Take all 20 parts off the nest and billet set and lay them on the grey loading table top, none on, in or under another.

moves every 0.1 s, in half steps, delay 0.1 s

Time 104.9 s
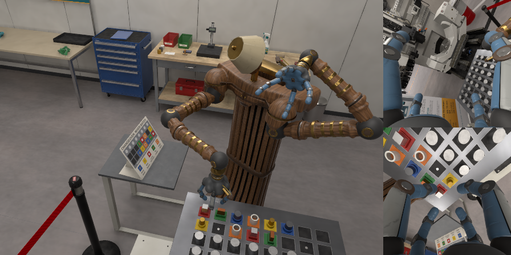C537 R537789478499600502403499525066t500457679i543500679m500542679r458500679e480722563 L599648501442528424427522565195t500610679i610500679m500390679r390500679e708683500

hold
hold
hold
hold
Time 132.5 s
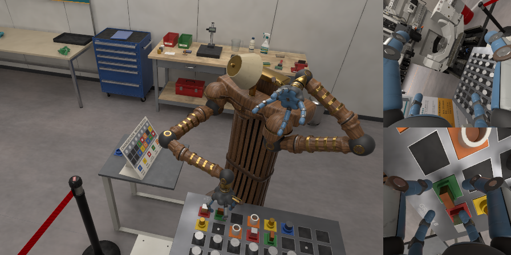C537 R556848505500600500401500486087t500447679i554500679m500554679r446500679e474766568 L600672501441528424427522565195t500610679i610500679m500390679r390500679e707708499

R500532504t500512500i488500500m500488500r512500500
R500514504t500512500i488500500m500488500r512500500
Rt500512500i488500500m500488500r512500500
Rt500499500i488500500m500495500r512500500
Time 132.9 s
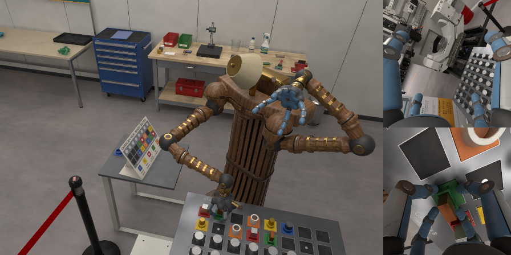C537 R556855505500600500401500486060t500461679i540500679m500540679r460500679e474770568 L600672501441528424427522565195t500610679i610500679m500390679r390500679e707708499

R498500502i487500500m501500499r513500500
Ri487500499r513500499
Rt500504499i496500499m501495499r504500499
R500500504t500513496i491500494m500484495r509500494
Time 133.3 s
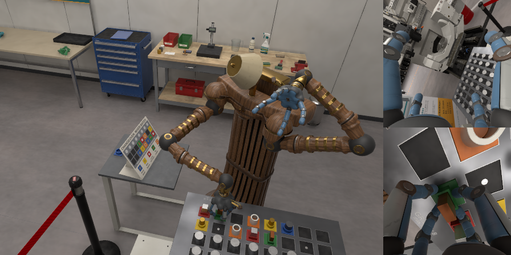C537 R556855505500600500401500486060t500459680i527500680m500539679r474500680e474770569 L600672501441528424427522565195t500610679i610500679m500390679r390500679e707708499

Rt500520492i480500487m500473488r520501487
R500496502t500524489i472500482m500466483r527501483
R500482502r525501484
R500462504i474499484
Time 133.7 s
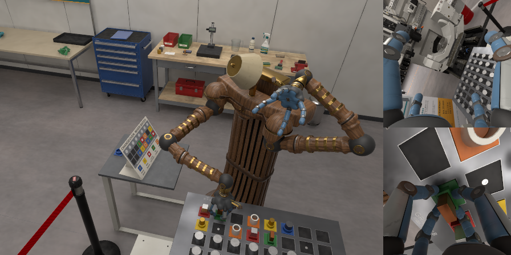C537 R556856505500600500401500486055t500462679i525500678m500537679r476500678e474770568 L600672501441528424427522565195t500610679i610500679m500390679r390500679e707708499

R498436504m500468484
R493414505r524500485
R462412519500506500500
R427424533500512500500e446470553
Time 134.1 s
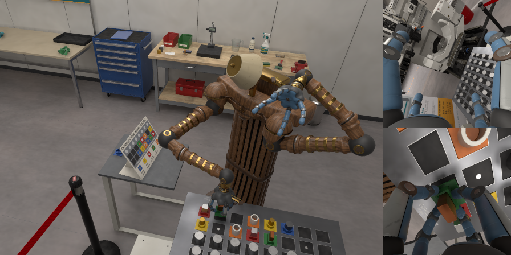C537 R555844505500600499401500486054t500462679i525500678m501536679r476500677e473763569 L600672501441528424427522565195t500610679i610500679m500390679r390500679e707708499

R398450543500516500500i474500484m498468484e433484575
R385476550502518500500e432490585
R381492553502520500500e433496593
R381498551502520500500e439496596
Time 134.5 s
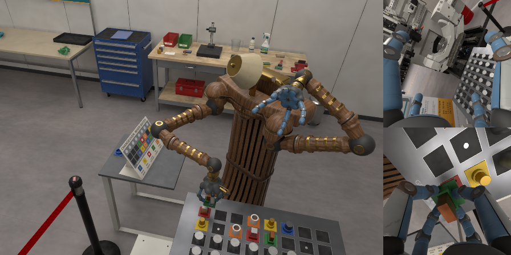C537 R535833514500600499400500497054t500462679i525500678m501536679r476500677e458758585 L599672502441528424427522565195t500610679i610500679m500390679r390500679e707708499

R383496550502520502500e444494600
R383500552502520502500e452502599
R383498550500520500500e459498598
R381498551500520500500i474501484m497468483r523500486e464496601
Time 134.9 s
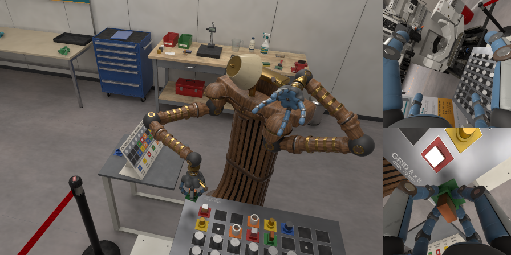C537 R509833524500600500401500512054t500462679i525500678m501536679r476500677e446758607 L600672501441528424427522565195t500610679i610500679m500390679r390500679e707709499

R381500553500520502500
R383498552500520502500
R383496550500520502500
R383496550502520502500
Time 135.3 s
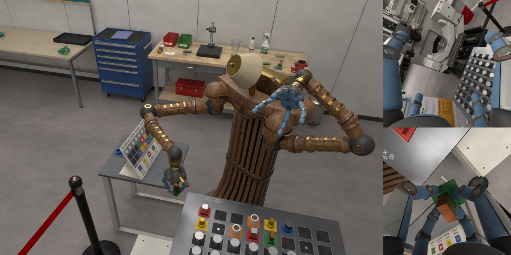C537 R483834535500600499404501527054t500462679i525500678m500536679r476500677e439758630 L600672502441528424427522565195t500610679i610500679m500390679r390500679e708708499

R383498550502520500500
R383498550500520500500
R383498550500520502500e498504567
R383498552500520502500e499510561
